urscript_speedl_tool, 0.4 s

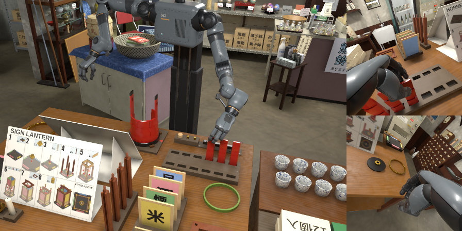R -484 730 1620, 0 100 0, -74 0 -68, 17, tips 17 30 123, 25 64 125, 6 63 125, -13 40 67. L 211 782 1114, -38 93 4, 27 7 96, 22, tips 16 -28 123, 25 -66 124, 6 -66 124, -13 -40 67. Base. Camera 938, 2 51 86, 100 -4 0

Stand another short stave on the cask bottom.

speedl(in_tool([0.000, 0.000, 0.000, 0.00, 0.00, 0.00]), a=5) # right
rq_move(211) # right
set_thumb([0.000, 0.000, 0.000]) # right
set_index([0.000, 0.000, 0.000]) # right
set_middle([0.000, 0.000, 0.000]) # right
set_ring([0.000, 0.000, 0.000]) # right
speedl(in_tool([0.000, 0.000, 0.000, 0.00, 0.00, 0.00]), a=5) # left
rq_move(231) # left
set_thumb([0.000, -0.014, 0.000]) # left
set_index([0.000, 0.013, 0.000]) # left
set_middle([0.000, 0.017, 0.000]) # left
set_ring([0.000, 0.000, 0.000]) # left
set_base([0.000, 0.000, 0.000])
